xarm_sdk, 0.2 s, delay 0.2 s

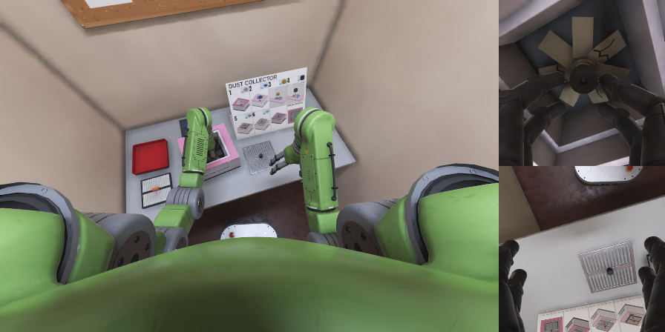R 347 -175 1032, 0 0 -100, 0 100 0, 126, tips 18 -74 147, 18 74 147, -18 74 147, -18 -74 147. L 515 164 876, 0 0 -100, 99 -11 0, 36, tips 18 26 147, 18 -26 147, -18 -25 146, -18 26 147. Base. Camera 92 -3 1619, 41 -2 -91, -5 -100 0
right.set_servo_cartesian([346.8, -175.2, 1032.3, 180.0, -0.1, 180.0])
right.set_gripper_position(850)
right.move_thumb(18.4, -73.8, 146.7)
right.move_index(18.4, 73.7, 146.7)
right.move_middle(-18.4, 73.7, 146.7)
right.move_ring(-18.4, -73.7, 146.7)
left.set_servo_cartesian([515.4, 163.9, 875.7, -179.9, 0.1, 83.5])
left.set_gripper_position(241)
left.move_thumb(18.0, 25.7, 146.7)
left.move_index(18.4, -26.1, 146.8)
left.move_middle(-18.4, -25.3, 146.2)
left.move_ring(-18.4, 25.9, 146.6)
base.move(0.0, 0.0, 0.0)

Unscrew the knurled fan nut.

right.set_servo_cartesian([347.0, -175.1, 1032.3, 180.0, -0.1, 180.0])
left.set_servo_cartesian([502.6, 173.0, 876.4, -179.9, 0.1, 28.4])
left.move_index(18.4, -26.0, 146.9)
left.move_middle(-18.4, -24.7, 145.9)
left.move_ring(-18.4, 25.5, 146.6)
base.move(0.1, 0.0, 0.0)
